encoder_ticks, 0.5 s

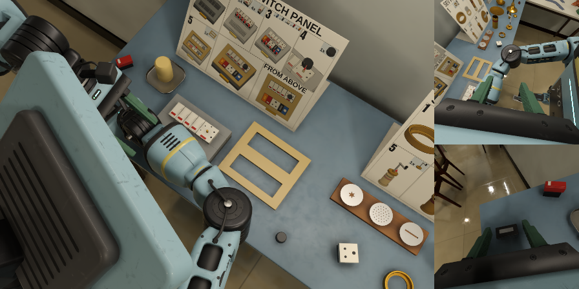R joints 98 -8 -100 70 -100 28 -6, 462 269 38, 8 75 -66, 99 -11 -1, 65. L joints 143 41 -80 119 -57 59 -3, 377 14 417, 6 -69 -72, -100 -8 0, 57. Torso joints 406. Base. Camera 247 -248 1082, 27 20 -94, 58 -82 -1
3168,1958,911,2844,907,2371,1985,65,3679,2515,1135,3397,1401,2722,2018,57,406,0,0,2048

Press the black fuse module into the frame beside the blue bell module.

3169,1959,909,2848,895,2369,2002,5,3679,2515,1135,3397,1401,2722,2018,57,406,0,0,2048
